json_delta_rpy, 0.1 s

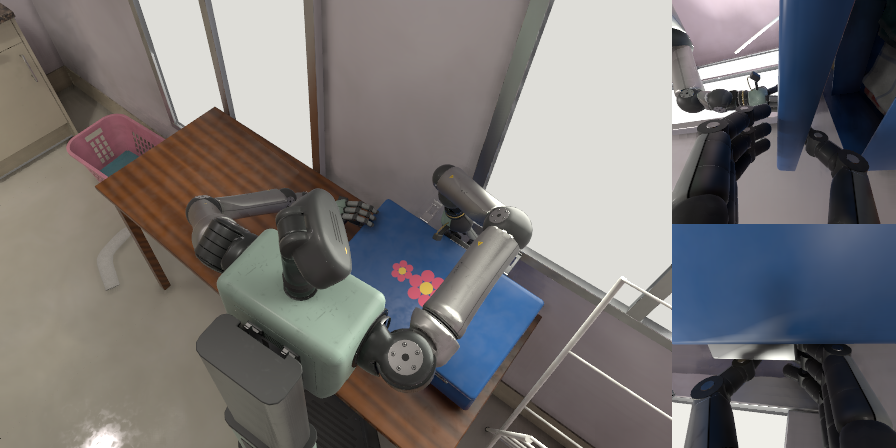R 646 -137 189, 22 -21 -95, 19 97 -17, 25, tips 0 -34 145, 23 6 145, 0 9 147, -23 4 144. L 547 124 182, 21 -97 10, 28 -4 -96, 30, tips 0 25 145, 23 -23 146, 0 -22 146, -23 -23 146. Base. Camera -304 -334 1452, 49 34 -80, 57 -82 0

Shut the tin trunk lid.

{"right": {"position": {"x": 0.0, "y": 0.1, "z": 1.0}, "rotation": {"roll": 0.2, "pitch": 0.2, "yaw": -0.2}}, "left": {"grip": 0.12, "thumb": {"thumb_x": 0.0, "thumb_y": -0.9, "thumb_z": 0.2}}}
